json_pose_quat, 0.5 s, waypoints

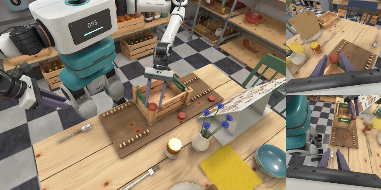R 249 -272 241, 15 55 -82, 96 -27 0, 27. L 492 26 167, 35 -62 -71, -87 -49 0, 54. Base. Camera 774 -357 801, -43 47 -77, 73 68 1
{"right": {"position": [0.249, -0.272, 0.241], "rotation": [0.184, -0.760, -0.575, -0.240], "gripper": 0.027}, "left": {"position": [0.492, 0.026, 0.167], "rotation": [0.193, 0.799, -0.464, 0.330], "gripper": 0.054}, "base": [0.000, 0.000, 0.000]}

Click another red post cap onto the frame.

{"left": {"position": [0.531, 0.110, 0.185], "rotation": [0.151, 0.849, -0.365, 0.351]}}
